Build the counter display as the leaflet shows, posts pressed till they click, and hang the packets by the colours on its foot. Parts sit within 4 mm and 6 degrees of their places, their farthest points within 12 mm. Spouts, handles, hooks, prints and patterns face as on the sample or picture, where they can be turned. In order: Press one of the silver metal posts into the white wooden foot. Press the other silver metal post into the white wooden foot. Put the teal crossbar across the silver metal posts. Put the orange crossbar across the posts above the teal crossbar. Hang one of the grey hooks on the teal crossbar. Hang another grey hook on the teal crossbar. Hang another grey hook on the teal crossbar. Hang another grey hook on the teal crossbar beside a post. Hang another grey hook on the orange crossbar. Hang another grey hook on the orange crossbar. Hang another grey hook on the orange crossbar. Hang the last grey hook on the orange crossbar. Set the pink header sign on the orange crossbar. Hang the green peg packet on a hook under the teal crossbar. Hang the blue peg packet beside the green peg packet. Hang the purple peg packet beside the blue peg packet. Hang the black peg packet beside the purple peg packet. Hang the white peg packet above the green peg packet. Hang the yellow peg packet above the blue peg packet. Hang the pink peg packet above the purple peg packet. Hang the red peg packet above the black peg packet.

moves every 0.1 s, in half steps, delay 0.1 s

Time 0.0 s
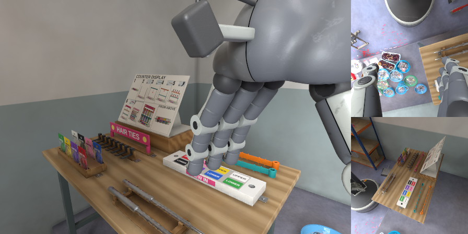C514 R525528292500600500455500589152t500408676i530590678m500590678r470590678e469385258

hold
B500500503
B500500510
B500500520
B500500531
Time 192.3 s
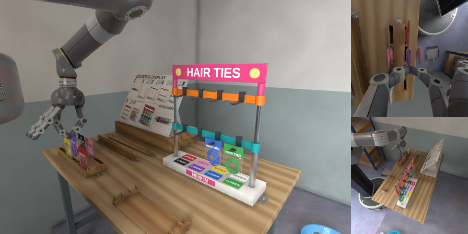C514 R399555429497599485432487428000t500489675i530615665m500508678r470616664e474453381

R510410497500500498500i500492505m500483492r500493505e506442485
R525414493500500496500i500492505e517440474
R550442484505500495500e530454467
R579484478507500491500i500493504r500501499e548466455
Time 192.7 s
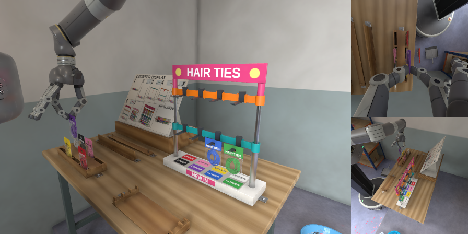C514 R405537427499599487432490428000t500489675i530606671m500508678r470606671e478441375

R598512474509500489500i500493504e554476450
R602520472510502487500e555476446
R600520470510502487500i500496502e551480446
R600520472509500489500e549480444
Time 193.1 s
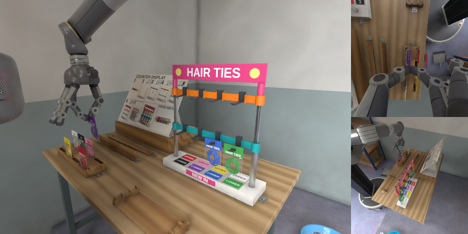C514 R427541421508600495431502428000t500489675i530600674m500508678r470603673e490436364

R600518472509500489500e545480443
R602518472510500487500i500497501e541482443
R600520472512500487500e538484440
R600518472512502487500e536484440
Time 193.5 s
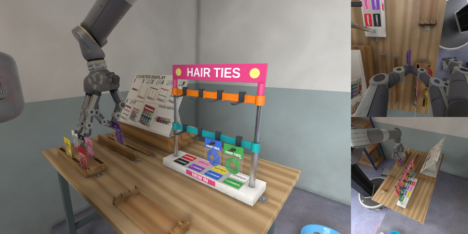C514 R449545415516599503432514428000t500489675i530596676m500508678r470603673e500432350

R600518470510502487500i500498501e534486440
R600518472509500489500e530486439
R600520472511500489500e526488439
R600518472512500487500e523490440
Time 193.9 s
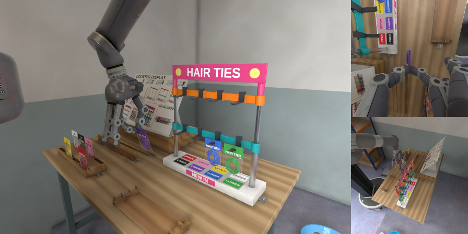C514 R472549409525596511433525430000t500489675i530595677m500508678r470603673e507430336

R598516472510500487500e523496442
R596516474509502489500e521498444
R591514479509502491500e518500448
R583510484507500493500e514500453
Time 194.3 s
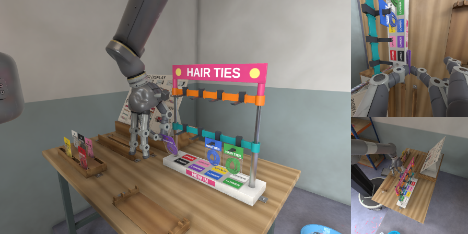C514 R493553404532593518435535433000t500489675i530594677m500508678r470603673e512429324

R566506490e510500465
R547500496e507500477
R528500499
R510500499
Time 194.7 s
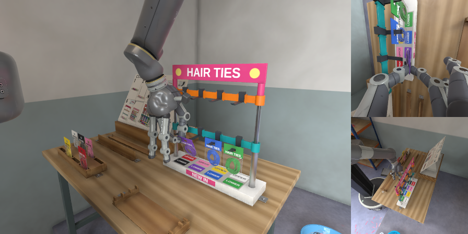C514 R505553403534592519435537433000t500489675i530594677m500508678r470603673e513429318

hold
hold
R500500500
R505500505
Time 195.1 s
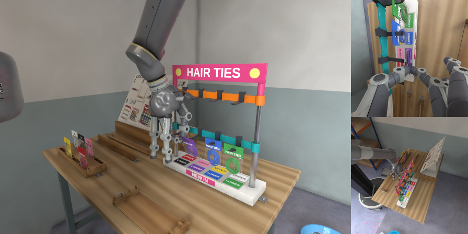C514 R505553402534592519435537433000t500489675i530594677m500508678r470603673e513429318

R510500513500500498500
R516500518502500496500
R516502520507500493500
R518504518514500488500
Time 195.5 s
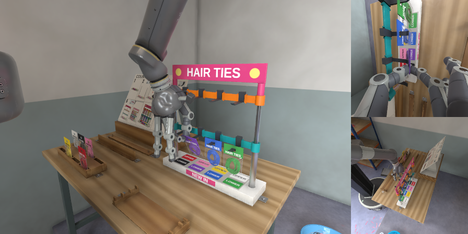C514 R508554406536591521437541434000t500489675i530594677m500508678r470603673e513430320

R518504518518500482500e503516506
R516502516521500480500
R512500516518500484500
R507498511511500489500
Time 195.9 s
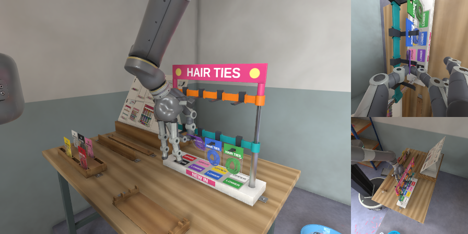C514 R512554410547582533443557441000t500489675i530594677m500508678r470603673e514433321

R501500504
hold
hold
Rt500508497m500487494r500504498
Rt500503499m500495498r500501499
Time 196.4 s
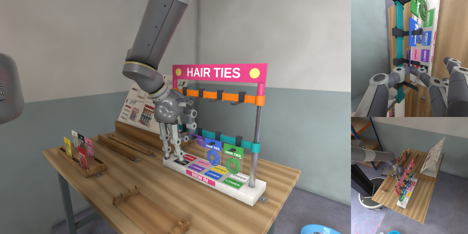C514 R512554411549580534444559442000t500489675i530594677m500508678r470604673e514433322

Rt500499500m500501500r500499500
Rt500498500m500502500r500499501
Rt500497500m500503500r500496502
Rt500496500m500504500
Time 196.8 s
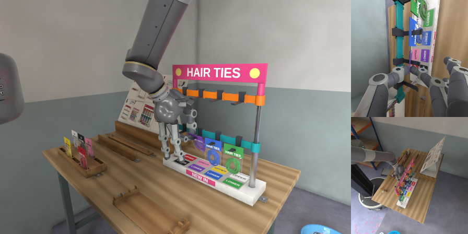C514 R512554411549580534444559442002t500486676i530594677m500511678r470603673e514433322

Rt500494500i500515492m500506500r500511493
Ri500522487r500516489
Rt500497500i500523486m500503500r500515490
Rt500499500i500516489r500511492
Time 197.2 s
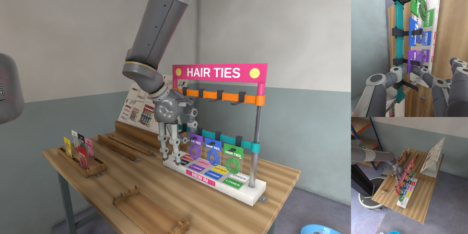C514 R512554411549580534444559442012t500481676i530614666m500517678r470614665e514433322

R500498500i500510492r500509492
R498490500r500506494
R497480496i500503497
R489476489i500504497r500505496
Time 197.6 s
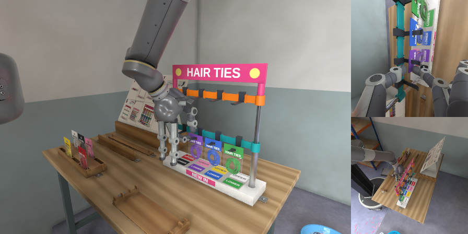C514 R512552410549580534444559442013t500481676i530622660m500517678r470619662e513431321

R482478480i500504496e496480485
R464482465i500502498e496480485
R445486459498500502500i500501499r500504496e493480493
R421490484493500507500e487486525
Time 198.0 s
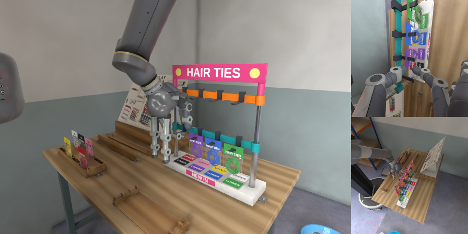C514 R504548404548581534444559442013t500481676i530625657m500517678r470623659e512426318

R405496521489500511500e483498558
R398498544486500512500r500504496e479506576
R399498548486500514500r500503497e474514579
R399496548486500514500e474516577
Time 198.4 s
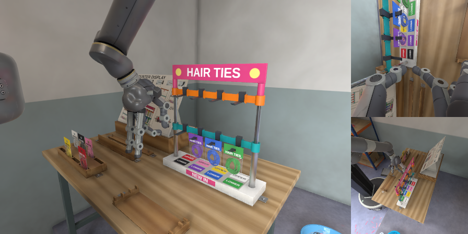C514 R482547410541587527439548437013t500481676i530625657m500517678r470621660e507427333

R399498548486500514500e470520577
R399500550486498514500r500503497e467520574
R401498550486498514500e465526572
R401496548486500514500e463528570
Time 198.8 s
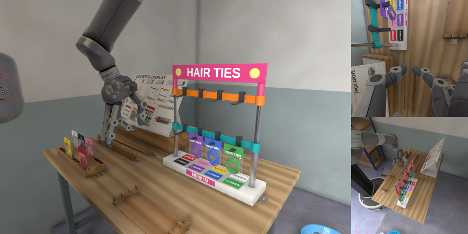C514 R460547421531593517435534432013t500481676i530625657m500517678r470620661e500432350

R401498548486500514500r500503497e459530570
R401498548486498514500e455530567
R401498548488498515500r500503497e452534565
R401498548488500515500r500503497e448534562
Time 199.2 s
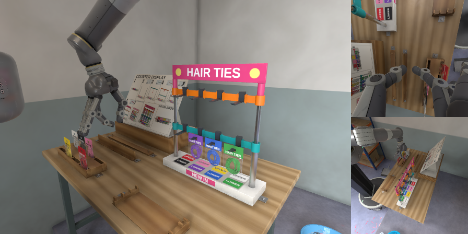C514 R438546431521598507432519429013t500481676i530625657m500517678r470618663e490439365

R401498548486500514500r500503497e442536561
R399498548486500514500e436534559
R399500548488500515500e433534554
R401498548488498515500e427532551
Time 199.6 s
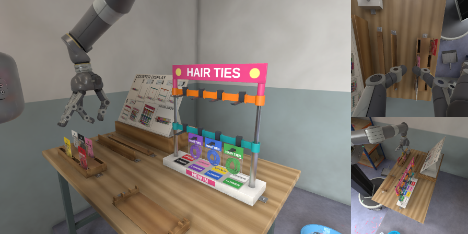C514 R415546442510599496431504428013t500481676i530625657m500517678r470616665e475446379

R406502547488498515500r500506495e426536547
R416520542488500513500e428546542
R433542534490500513500e442558533
R463556520495500509500r500505496
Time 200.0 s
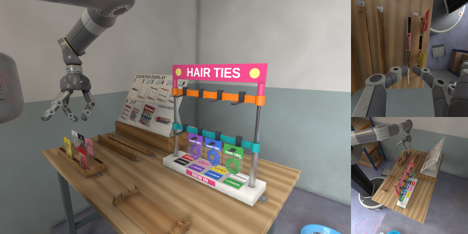C514 R396550451500599486432490428013t500481676i530625657m500517678r470618663e459456388

R491560505497500506500r500505496
R504554499r500505496
R502548500r500504496
R500540500
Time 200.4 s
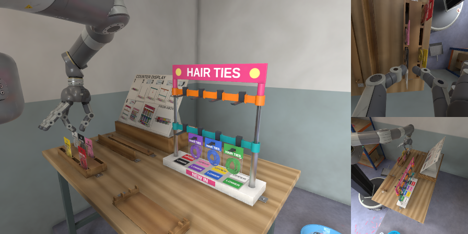C514 R395562451498599484432487428013t500481676i530625657m500517678r470623659e457464390

R500532498r500503497e502524500
R502518500
hold
Rr500504496
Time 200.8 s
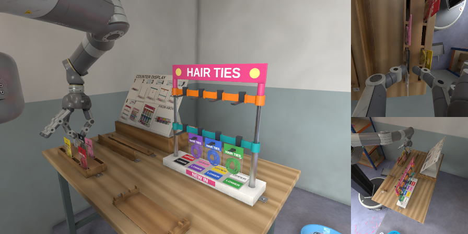C514 R395567451498599485432487428013t500481676i530625657m500517678r470622659e456467390

hold
hold
Rr500504496
hold
